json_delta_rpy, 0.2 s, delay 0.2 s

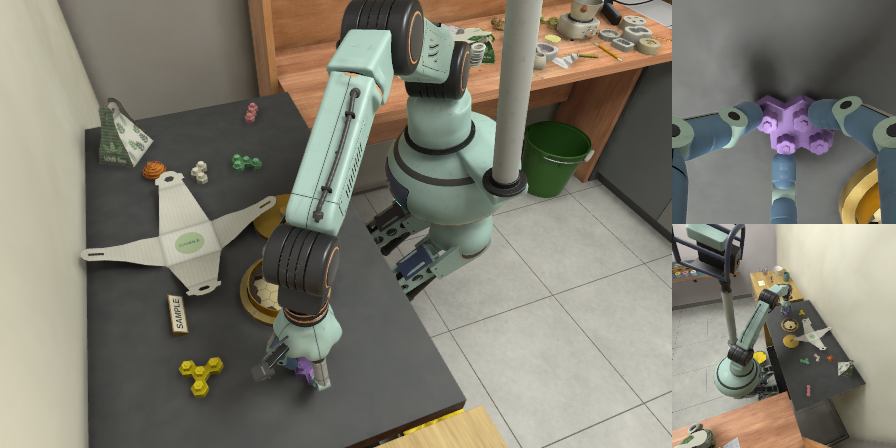R 377 488 27, 0 0 -100, 11 -99 0, 37, tips 0 -25 146, 23 13 146, -24 14 146. Base. Camera 445 844 706, -20 -67 -71, -96 29 0

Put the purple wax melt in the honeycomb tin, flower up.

{"arm": {"position": {"x": 0.5, "y": -8.2, "z": 19.2}, "rotation": {"roll": 0.0, "pitch": 0.0, "yaw": 1.5}, "grip": 0.16}}
